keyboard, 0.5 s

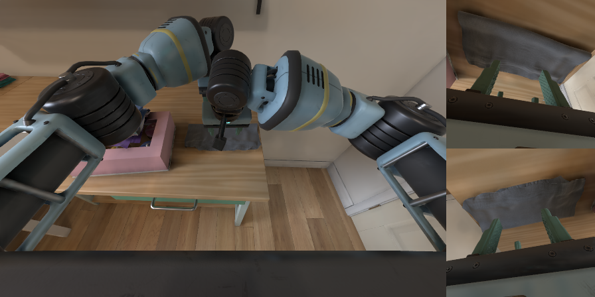R 5 322 318, -3 93 37, -100 -1 -4, 66. L -13 320 399, 3 97 -23, 100 -1 7, 66. Base. Head 0 52. Camera 408, 0 79 61, 100 0 0

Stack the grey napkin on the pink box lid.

R> a9 f6 w8 e3 L> d12 f10 w4 k1 e4
